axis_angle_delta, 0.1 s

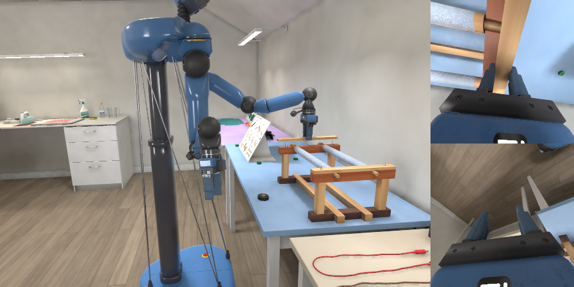R 121 -549 995, 3 -22 -98, 44 88 -18, 60. L 650 -17 1055, 0 0 -100, -2 100 0, 31. Base. Camera 87 -1409 1371, 5 97 -23, 100 -6 -3

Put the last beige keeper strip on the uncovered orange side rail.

right position: 0.0 0.0 0.0
left position: 0.0 -0.8 0.1; gripper: 0.0
base: 0.0 0.0 0.0
